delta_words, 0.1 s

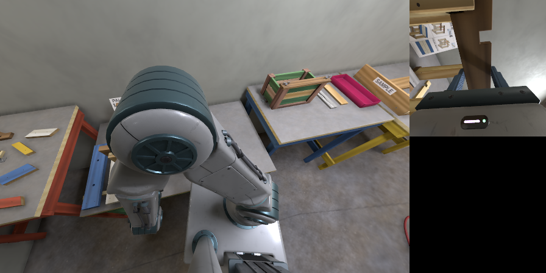R -167 432 231, -4 -5 100, -1 -100 -5, 59. Base. Camera 820, 0 85 53, 100 0 0

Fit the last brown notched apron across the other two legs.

R right 1 down 8 tipnear 3 tipleft 1 close 10 B500500500
